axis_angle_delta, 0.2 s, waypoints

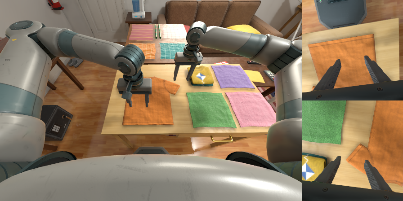R 586 -191 874, 0 -1 -100, 0 100 -1, 71. L 387 64 890, 0 1 -100, 0 100 1, 71. Base. Head 0 57. Camera 125 0 1339, 54 0 -84, 0 -100 0

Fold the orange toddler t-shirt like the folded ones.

right position: 0.4 0.2 -1.8; rotation: 0.89 -0.08 0.44 0.1; gripper: 6.5
left position: -1.3 -4.9 -2.0; rotation: -0.99 0.13 0.00 0.5; gripper: 6.5
base: 0.0 0.0 0.0
head: 0.0 -0.1
